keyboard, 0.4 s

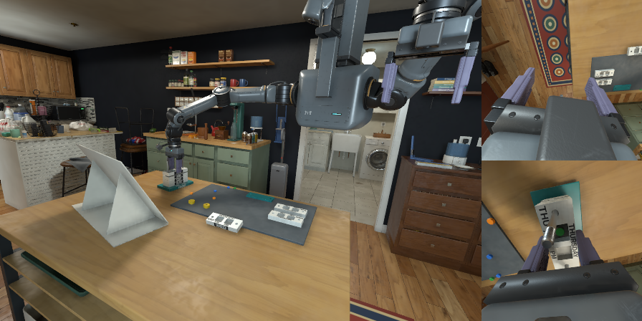R -342 336 1149, 0 100 0, -84 0 54, 50. L 336 -38 432, 0 100 0, -73 0 69, 94. Base. Camera 432, 1 23 97, 100 -5 0

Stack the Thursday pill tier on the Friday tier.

R> f5 z12
